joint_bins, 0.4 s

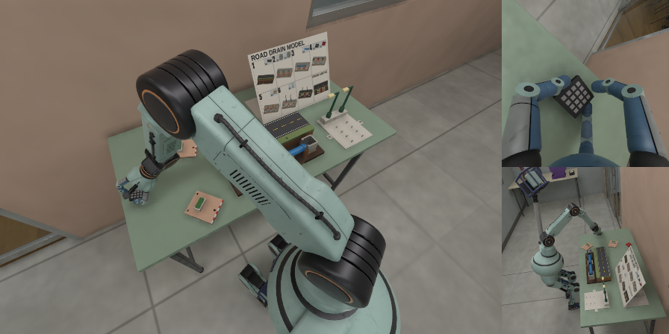R joints -12 43 99 -82 -29 102, 559 255 38, 36 59 -72, 93 -14 34, 42, tips 0 -34 146, 16 10 142, -28 20 146. Torso joints 220. Base. Camera 27 162 704, 40 -37 -84, -68 -73 0

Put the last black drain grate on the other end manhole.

140 93 168 150 132 116 50 128 128 128 128 128 128 127 126 127 128 128 128 128
